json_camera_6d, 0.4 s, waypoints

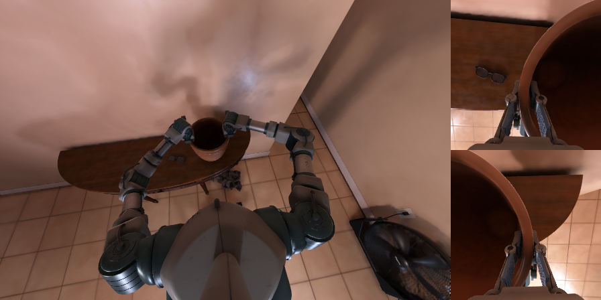R 12 -97 951, -9 23 97, 98 -15 13, 13. L -214 -62 929, -3 22 97, 98 -18 8, 13. Base. Head -10 62. Camera 1730, 0 -46 -89
{"right": {"position": [0.012, -0.097, 0.951], "rotation": [-0.175, -0.961, 0.213, 0.981, -0.151, 0.125], "gripper": 0.013}, "left": {"position": [-0.214, -0.062, 0.929], "rotation": [-0.196, -0.957, 0.213, 0.980, -0.184, 0.077], "gripper": 0.013}, "base": [0.000, 0.000, 0.000], "head": [-0.172, 1.083]}

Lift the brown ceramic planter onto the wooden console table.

{"right": {"position": [0.012, -0.095, 0.951], "rotation": [-0.173, -0.962, 0.212, 0.982, -0.151, 0.116], "gripper": 0.000}, "left": {"position": [-0.213, -0.061, 0.927], "rotation": [-0.195, -0.958, 0.209, 0.980, -0.182, 0.080], "gripper": 0.000}, "base": [-0.001, 0.000, 0.001], "head": [-0.172, 1.083]}
